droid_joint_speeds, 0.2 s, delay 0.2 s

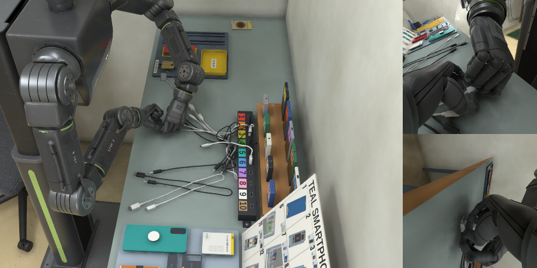R joints 3 18 -79 114 -25 -46 -24, 251 123 11, 74 12 -67, -16 99 0, 0, tips 14 34 90, 17 42 91, 5 38 52, -8 36 47, -19 36 43. L joints 34 54 -78 113 90 -53 -41, 256 117 2, -39 -1 -92, -1 100 0, 10, tips 14 -23 90, 15 -55 91, 5 -36 62, -8 -34 55, -18 -33 50. Torso joints 794. Base. Camera 492 -991 1109, -7 70 -71, 99 11 0

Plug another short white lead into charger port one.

[0.00, 0.00, 0.00, 0.00, 0.00, 0.00, 0.00, 1.00, 0.000, 0.000, 0.000, 0.000, 0.000, 0.000, 0.000, 0.000, 0.005, 0.000, 0.000, 0.005, -0.001, -0.004, 0.006, 0.00, -0.01, 0.00, 0.00, 0.01, -0.01, 0.00, 0.86, 0.001, -0.008, -0.001, 0.000, 0.008, -0.001, 0.000, 0.000, 0.000, 0.000, 0.000, 0.000, 0.000, 0.000, 0.000, 0.000, 0.000, 0.000, 0.00]
